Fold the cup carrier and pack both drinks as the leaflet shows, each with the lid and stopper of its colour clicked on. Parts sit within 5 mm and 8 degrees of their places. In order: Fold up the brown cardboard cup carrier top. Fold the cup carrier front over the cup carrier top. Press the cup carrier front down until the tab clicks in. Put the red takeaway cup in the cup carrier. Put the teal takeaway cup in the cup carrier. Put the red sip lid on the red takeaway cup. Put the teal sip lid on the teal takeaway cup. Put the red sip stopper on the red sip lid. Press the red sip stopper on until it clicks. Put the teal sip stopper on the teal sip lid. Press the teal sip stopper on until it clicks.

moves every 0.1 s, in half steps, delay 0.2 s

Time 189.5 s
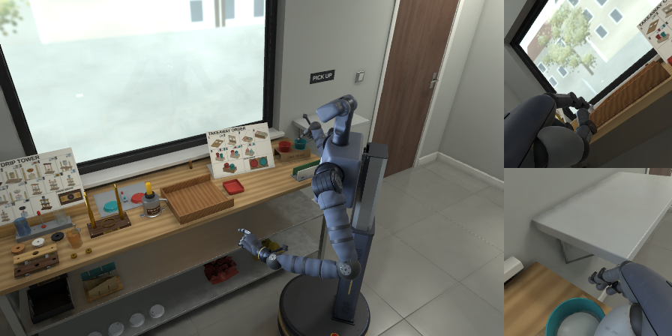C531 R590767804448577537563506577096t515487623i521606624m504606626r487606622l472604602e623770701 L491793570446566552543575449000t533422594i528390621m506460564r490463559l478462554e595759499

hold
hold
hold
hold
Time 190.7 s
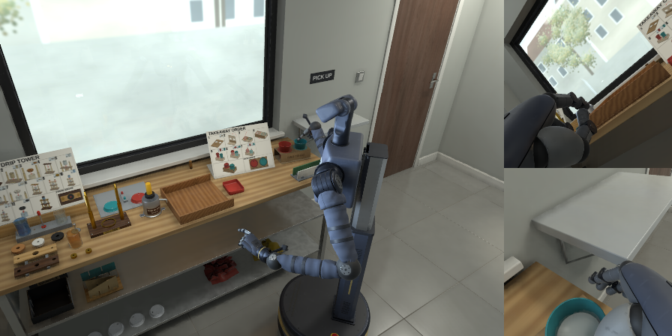C531 R590767804448577537563506577096t515487623i521606624m504606626r487606622l472604602e623770701 L491793570446566552543575449000t533422594i528390621m506460564r490463559l478462554e595759499

hold
hold
hold
hold
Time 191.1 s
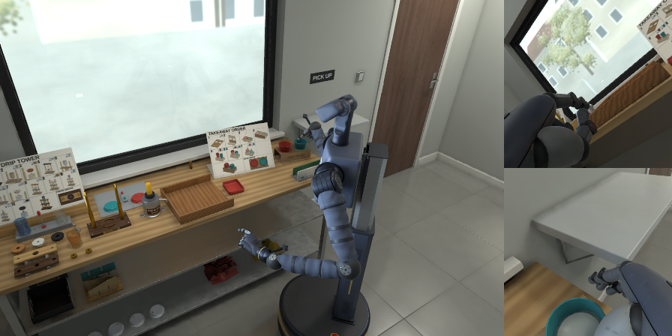C531 R590767804448577537563506577096t515487623i521606624m504606626r487606622l472604602e623770701 L491793570446566552543575449000t533422594i528390621m506460564r490463559l478462554e595759499

hold
hold
hold
hold
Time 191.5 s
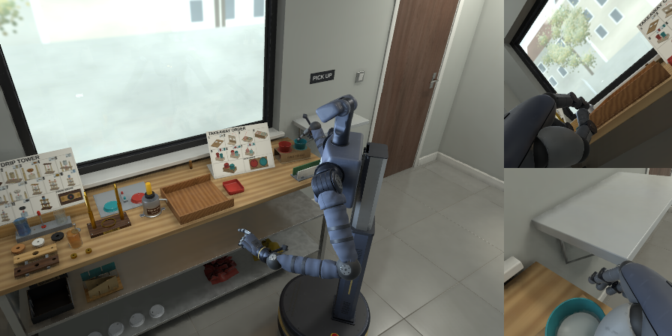C531 R590767804448577537563506577096t515487623i521606624m504606626r487606622l472604602e623770701 L491793570446566552543575449000t533422594i528390621m506460564r490463559l478462554e595759499

hold
hold
hold
hold
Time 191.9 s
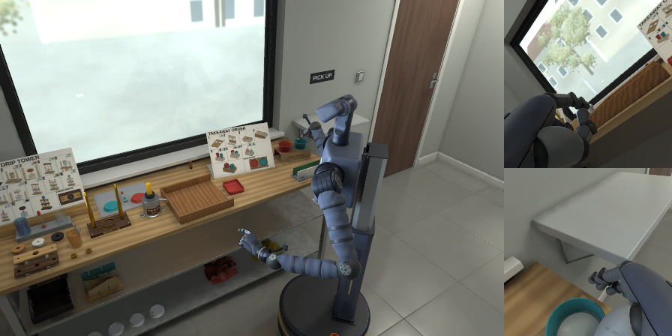C531 R590767804448577537563506577096t515487623i521606624m504606626r487606622l472604602e623770701 L491793570446566552543575449000t533422594i528390621m506460564r490463559l478462554e595759499

hold
hold
hold
hold
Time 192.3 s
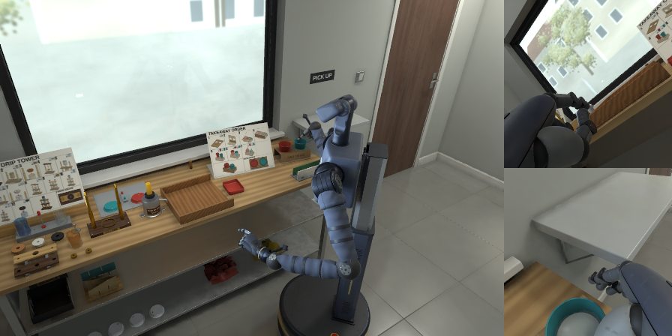C531 R590767804448577537563506577096t515487623i521606624m504606626r487606622l472604602e623770701 L491793570446566552543575449000t533422594i528390621m506460564r490463559l478462554e595759499

hold
hold
hold
hold
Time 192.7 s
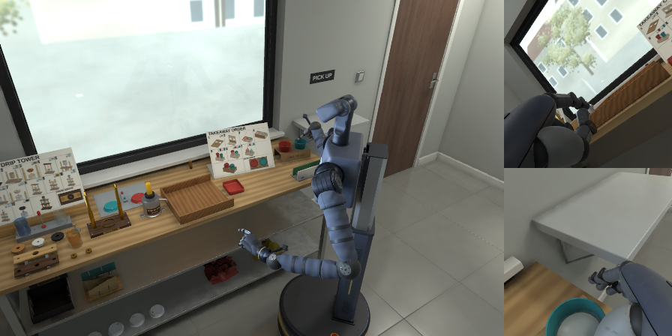C531 R590767804448577537563506577096t515487623i521606624m504606626r487606622l472604602e623770701 L491793570446566552543575449000t533422594i528390621m506460564r490463559l478462554e595759499

hold
hold
hold
hold
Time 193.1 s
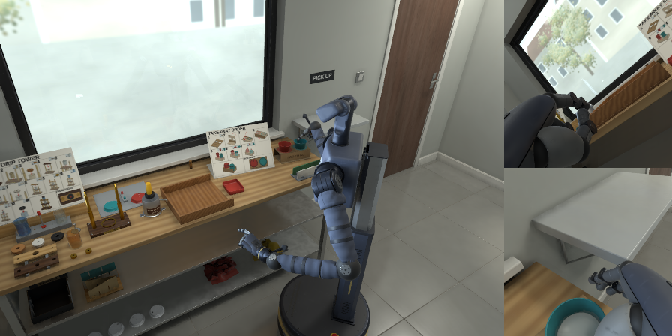C531 R590767804448577537563506577096t515487623i521606624m504606626r487606622l472604602e623770701 L491793570446566552543575449000t533422594i528390621m506460564r490463559l478462554e595759499

hold
hold
hold
hold
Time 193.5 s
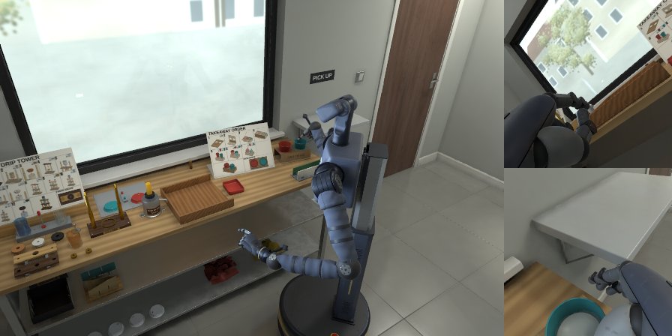C531 R590767804448577537563506577096t515487623i521606624m504606626r487606622l472604602e623770701 L491793570446566552543575449000t533422594i528390621m506460564r490463559l478462554e595759499

hold
hold
hold
hold
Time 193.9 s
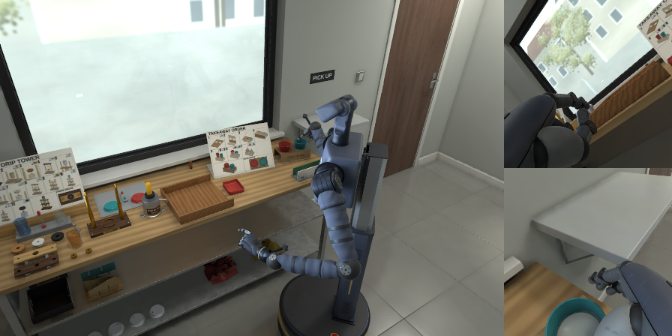C531 R590767804448577537563506577096t515487623i521606624m504606626r487606622l472604602e623770701 L491793570446566552543575449000t533422594i528390621m506460564r490463559l478462554e595759499

hold
hold
hold
hold
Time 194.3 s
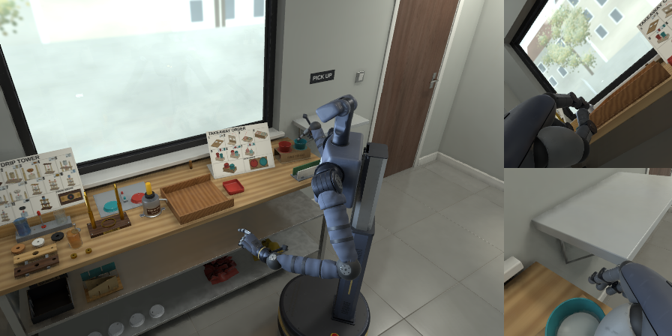C531 R590767804448577537563506577096t515487623i521606624m504606626r487606622l472604602e623770701 L491793570446566552543575449000t533422594i528390621m506460564r490463559l478462554e595759499

hold
hold
hold
hold
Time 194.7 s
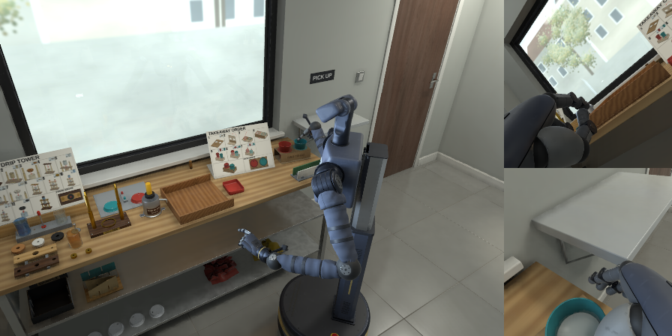C531 R590767804448577537563506577096t515487623i521606624m504606626r487606622l472604602e623770701 L491793570446566552543575449000t533422594i528390621m506460564r490463559l478462554e595759499

hold
hold
hold
hold
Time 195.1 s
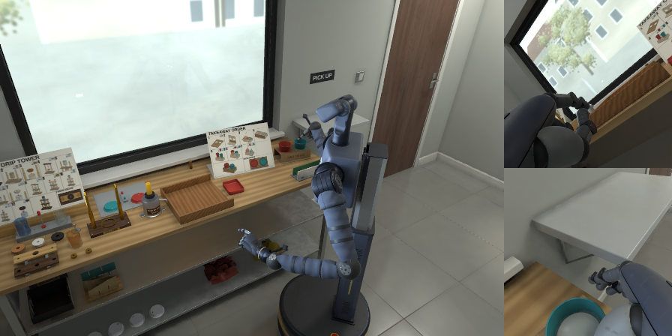C531 R590767804448577537563506577096t515487623i521606624m504606626r487606622l472604602e623770701 L491793570446566552543575449000t533422594i528390621m506460564r490463559l478462554e595759499

hold
hold
hold
hold
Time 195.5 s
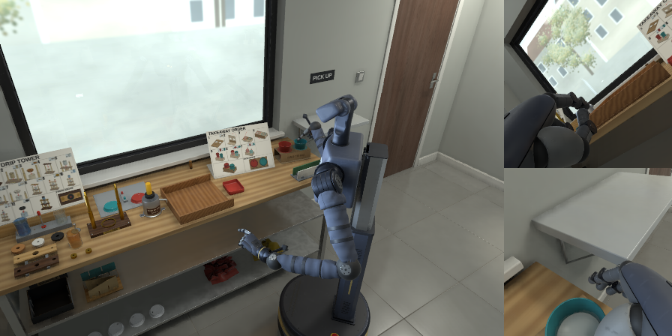C531 R590767804448577537563506577096t515487623i521606624m504606626r487606622l472604602e623770701 L491793570446566552543575449000t533422594i528390621m506460564r490463559l478462554e595759499

hold
hold
hold
hold
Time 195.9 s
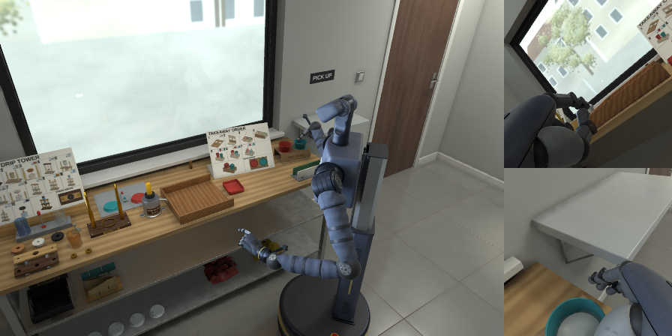C531 R590767804448577537563506577096t515487623i521606624m504606626r487606622l472604602e623770701 L491793570446566552543575449000t533422594i528390621m506460564r490463559l478462554e595759499

hold
hold
hold
hold
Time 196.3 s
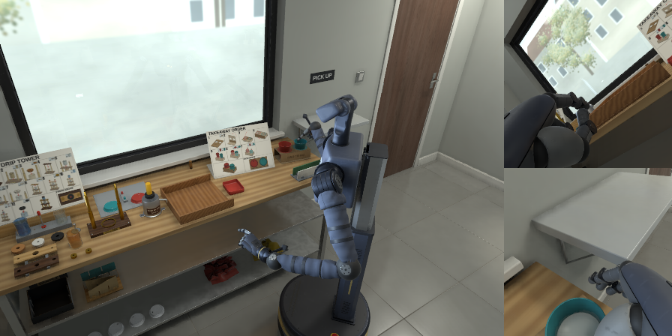C531 R590767804448577537563506577096t515487623i521606624m504606626r487606622l472604602e623770701 L491793570446566552543575449000t533422594i528390621m506460564r490463559l478462554e595759499

hold
hold
hold
hold
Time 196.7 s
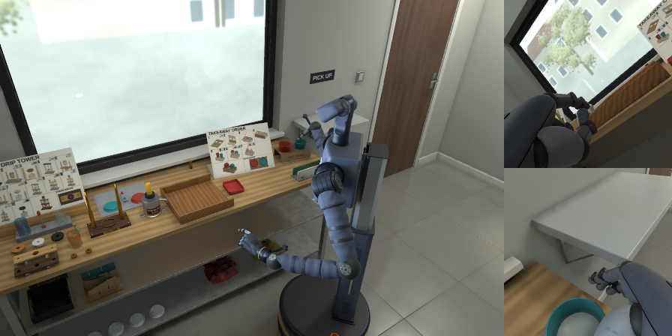C531 R590767804448577537563506577096t515487623i521606624m504606626r487606622l472604602e623770701 L491793570446566552543575449000t533422594i528390621m506460564r490463559l478462554e595759499

hold
hold
hold
hold
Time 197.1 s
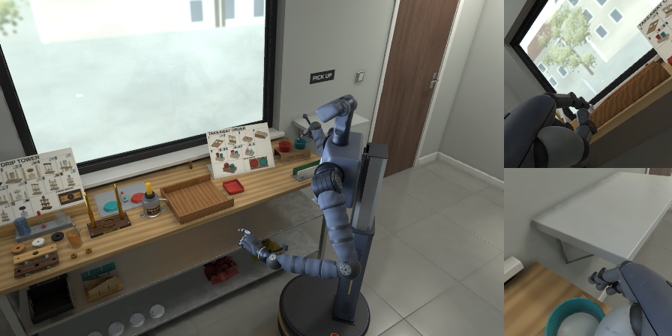C531 R590767804448577537563506577096t515487623i521606624m504606626r487606622l472604602e623770701 L491793570446566552543575449000t533422594i528390621m506460564r490463559l478462554e595759499

hold
hold
hold
hold
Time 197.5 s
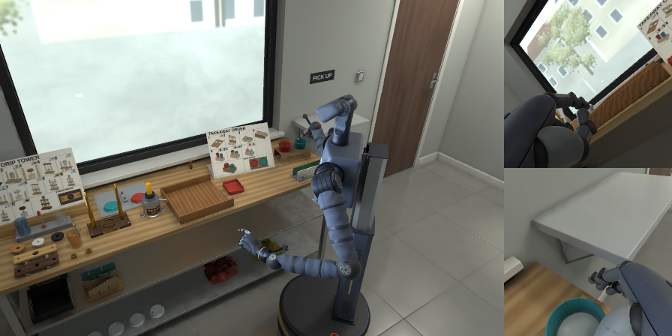C531 R590767804448577537563506577096t515487623i521606624m504606626r487606622l472604602e623770701 L491793570446566552543575449000t533422594i528390621m506460564r490463559l478462554e595759499

hold
hold
hold
hold
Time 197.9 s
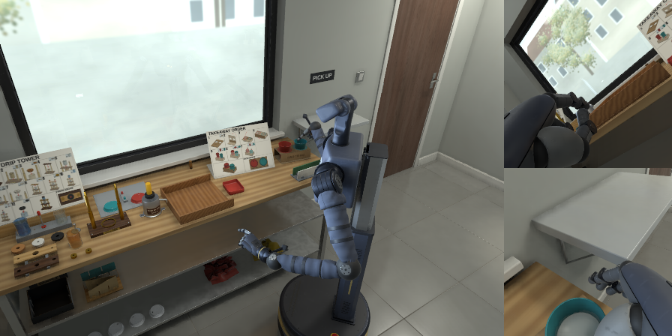C531 R590767804448577537563506577096t515487623i521606624m504606626r487606622l472604602e623770701 L491793570446566552543575449000t533422594i528390621m506460564r490463559l478462554e595759499

hold
hold
hold
hold
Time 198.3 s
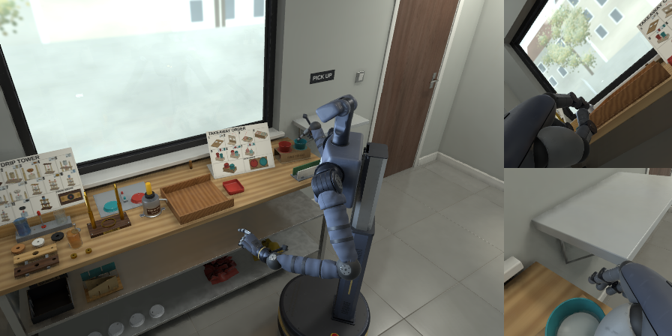C531 R590767804448577537563506577096t515487623i521606624m504606626r487606622l472604602e623770701 L491793570446566552543575449000t533422594i528390621m506460564r490463559l478462554e595759499

hold
hold
hold
hold
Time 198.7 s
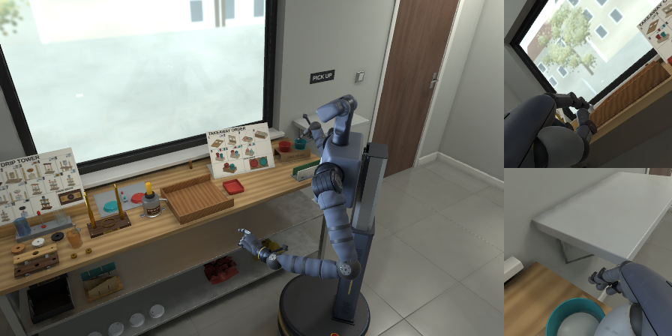C531 R590767804448577537563506577096t515487623i521606624m504606626r487606622l472604602e623770701 L491793570446566552543575449000t533422594i528390621m506460564r490463559l478462554e595759499

hold
hold
hold
hold
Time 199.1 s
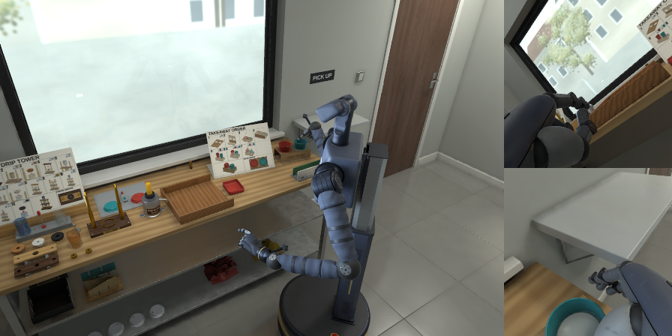C531 R590767804448577537563506577096t515487623i521606624m504606626r487606622l472604602e623770701 L491793570446566552543575449000t533422594i528390621m506460564r490463559l478462554e595759499

hold
hold
hold
hold
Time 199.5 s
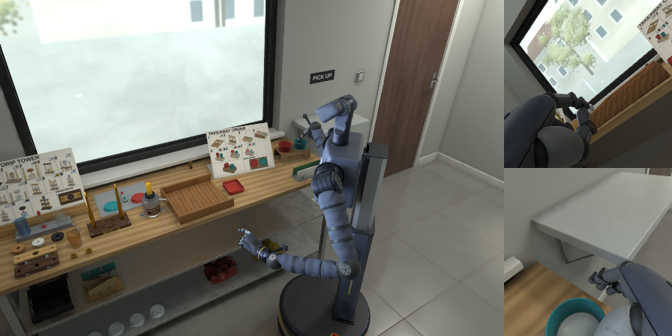C531 R590767804448577537563506577096t515487623i521606624m504606626r487606622l472604602e623770701 L491793570446566552543575449000t533422594i528390621m506460564r490463559l478462554e595759499

hold
hold
hold
hold
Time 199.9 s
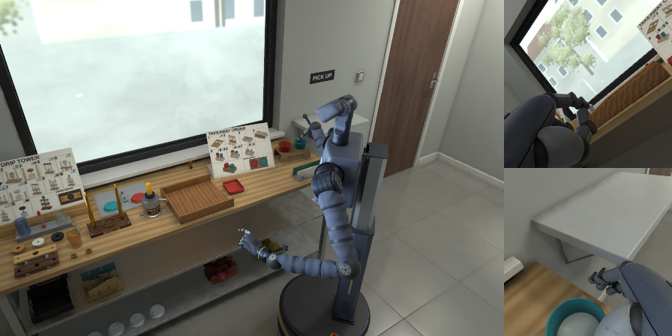C531 R590767804448577537563506577096t515487623i521606624m504606626r487606622l472604602e623770701 L491793570446566552543575449000t533422594i528390621m506460564r490463559l478462554e595759499

hold
hold
hold
hold
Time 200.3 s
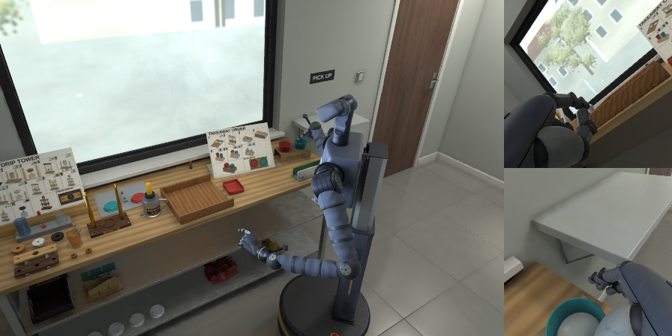C531 R590767804448577537563506577096t515487623i521606624m504606626r487606622l472604602e623770701 L491793570446566552543575449000t533422594i528390621m506460564r490463559l478462554e595759499

hold
hold
hold
hold
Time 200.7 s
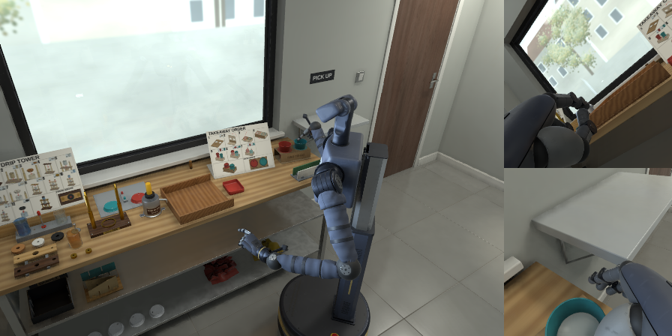C531 R590767804448577537563506577096t515487623i521606624m504606626r487606622l472604602e623770701 L491793570446566552543575449000t533422594i528390621m506460564r490463559l478462554e595759499

hold
hold
hold
hold
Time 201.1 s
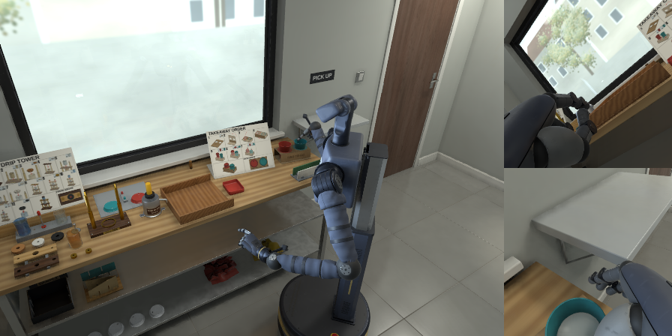C531 R590767804448577537563506577096t515487623i521606624m504606626r487606622l472604602e623770701 L491793570446566552543575449000t533422594i528390621m506460564r490463559l478462554e595759499

hold
hold
hold
hold
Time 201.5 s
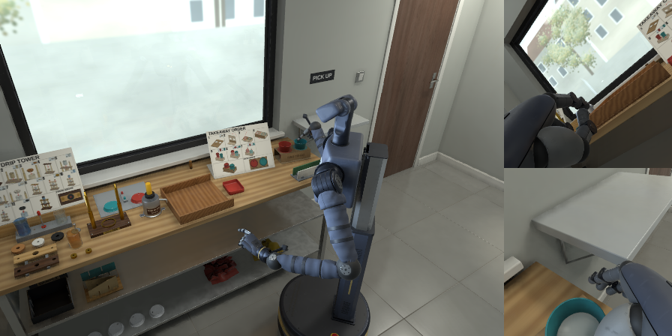C531 R590767804448577537563506577096t515487623i521606624m504606626r487606622l472604602e623770701 L491793570446566552543575449000t533422594i528390621m506460564r490463559l478462554e595759499

hold
hold
hold
hold
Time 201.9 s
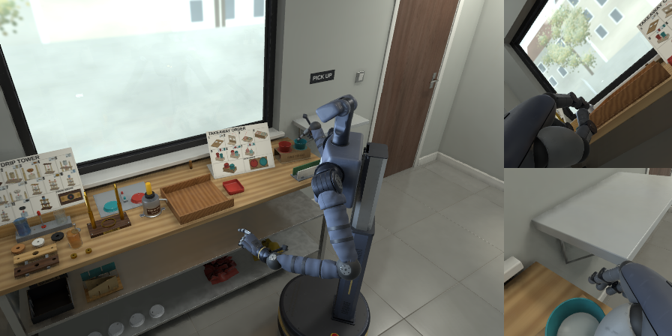C531 R590767804448577537563506577096t515487623i521606624m504606626r487606622l472604602e623770701 L491793570446566552543575449000t533422594i528390621m506460564r490463559l478462554e595759499

hold
hold
hold
hold
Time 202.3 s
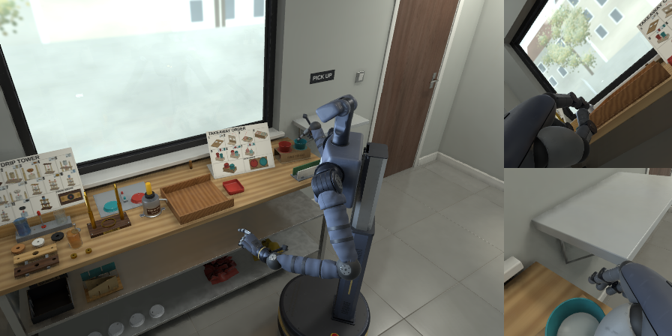C531 R590767804448577537563506577096t515487623i521606624m504606626r487606622l472604602e623770701 L491793570446566552543575449000t533422594i528390621m506460564r490463559l478462554e595759499

hold
hold
hold
hold
